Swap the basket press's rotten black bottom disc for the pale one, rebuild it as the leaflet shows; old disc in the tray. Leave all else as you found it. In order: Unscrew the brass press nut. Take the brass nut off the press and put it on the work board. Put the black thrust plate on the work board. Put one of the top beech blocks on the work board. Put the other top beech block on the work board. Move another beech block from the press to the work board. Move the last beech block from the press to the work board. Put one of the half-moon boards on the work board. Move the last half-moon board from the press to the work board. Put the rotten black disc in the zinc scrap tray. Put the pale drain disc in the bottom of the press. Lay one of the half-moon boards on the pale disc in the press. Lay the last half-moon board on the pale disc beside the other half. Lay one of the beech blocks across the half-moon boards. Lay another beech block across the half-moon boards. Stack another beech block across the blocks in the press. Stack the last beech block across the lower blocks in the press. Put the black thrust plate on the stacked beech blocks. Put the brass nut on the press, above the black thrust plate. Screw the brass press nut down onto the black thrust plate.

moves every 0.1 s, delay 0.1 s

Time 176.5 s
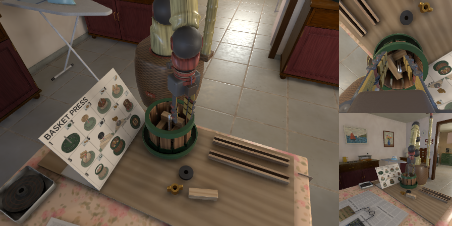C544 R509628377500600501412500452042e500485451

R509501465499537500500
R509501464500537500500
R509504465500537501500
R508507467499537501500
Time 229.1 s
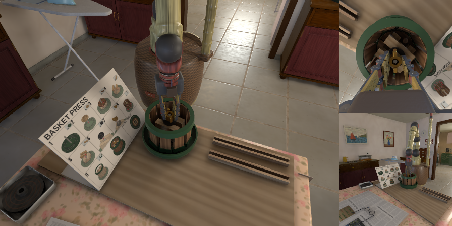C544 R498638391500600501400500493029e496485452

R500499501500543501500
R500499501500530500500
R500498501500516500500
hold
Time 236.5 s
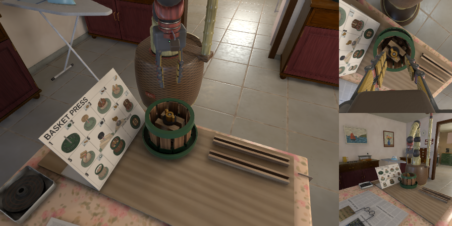C544 R498601398500600501598499522048e495473484

hold
hold
hold
hold
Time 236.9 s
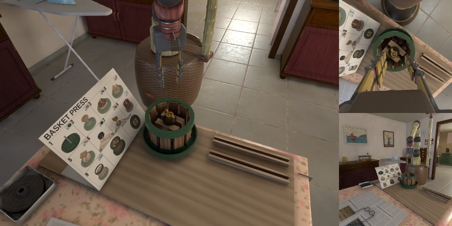C544 R498601398500600501598499522048e495473484

done
